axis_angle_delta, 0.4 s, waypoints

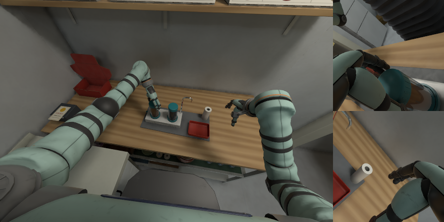R 414 -250 254, 0 0 -100, 100 0 0, 81, tips 13 -10 103, 18 89 104, 3 90 105. L 521 134 162, 0 0 -100, 71 70 0, 76, tips 13 5 105, 18 -84 105, 3 -84 105. Base. Head 6 50. Camera 89 7 667, 61 7 -79, 10 -99 0

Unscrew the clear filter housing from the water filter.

right position: 0.0 0.0 0.0
left position: -0.1 0.0 0.1; gripper: 7.6; thumb: 0.0 0.0 0.0; index: 0.0 0.0 0.0; middle: 0.0 0.0 0.0
base: 0.0 0.0 0.0
